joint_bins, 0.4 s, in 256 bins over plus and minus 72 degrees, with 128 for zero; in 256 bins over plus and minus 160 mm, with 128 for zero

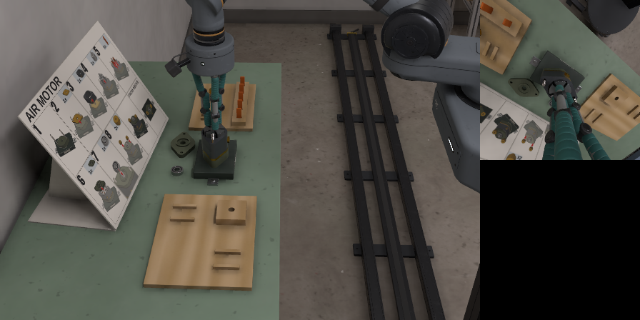R joints 12 9 48 94 -11 44 69, 593 -181 104, 0 0 -100, -98 20 0, 11. Torso joints 880. Base. Camera 452 998 874, 6 -80 -60, -100 -6 -2

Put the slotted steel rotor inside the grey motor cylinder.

128 128 130 128 129 126 129 14 128 128 128 128
